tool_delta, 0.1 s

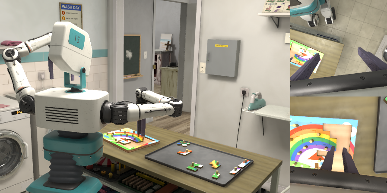R -12 625 1794, 0 100 0, 59 0 -81, 26. L -494 291 1817, 0 100 0, -97 0 26, 128. Base. Camera 697, 0 21 98, 100 -2 0

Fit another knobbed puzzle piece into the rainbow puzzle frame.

R515551497499500485500 L500500500 B500500500
